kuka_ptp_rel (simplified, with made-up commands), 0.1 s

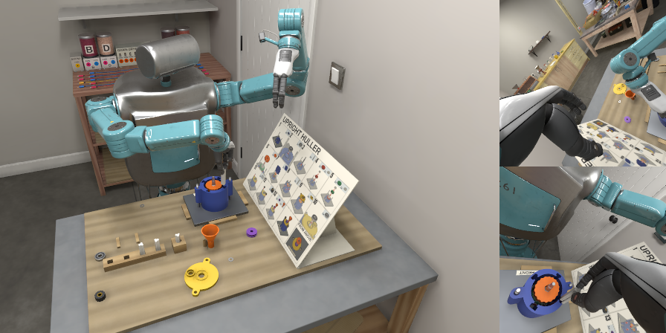R joints 109 -4 -80 62 124 -87 -66, 451 105 190, 2 -2 -100, -71 71 -3, 2, tips 16 34 124, 16 57 126, 7 45 63. L joints 126 41 -50 77 89 -110 11, 520 262 449, 0 1 -100, -86 50 0, 68, tips 15 -5 124, 23 -88 126, 7 -88 125. Torso joints 203. Base. Camera 1429 -210 881, -77 32 -55, 38 93 1

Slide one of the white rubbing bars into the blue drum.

R: PTP_REL {A1 0.35, A2 0.02, A3 -1.07, A4 0.00, A5 0.83, A6 0.67, A7 -0.45}
R: GRIP(0.0)
L: GRIP(68.1)
